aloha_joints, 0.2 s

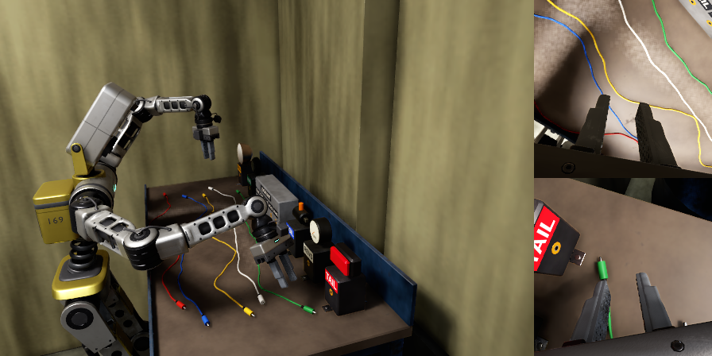R joints 86 62 -75 72 -123 87 -116, 547 -539 108, 28 -42 -86, -84 -55 0, 28. L joints 142 23 -124 79 -44 90 -110, 467 139 277, 5 -3 -100, 47 -88 5, 28. Torso joints 441. Base. Camera 256 -1379 699, 27 91 -33, 95 -30 -4
[2.473, 0.409, -2.170, 1.372, -0.776, 1.566, -1.926, 0.25, 1.503, 1.083, -1.308, 1.252, -2.142, 1.522, -2.025, 0.25, 0.441, 0.000, 0.000, 0.000]

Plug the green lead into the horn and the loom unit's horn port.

[2.394, 0.500, -2.171, 1.393, -0.897, 1.516, -1.806, 0.25, 1.490, 1.062, -1.313, 1.221, -2.148, 1.497, -2.026, 0.25, 0.442, 0.000, 0.000, 0.000]
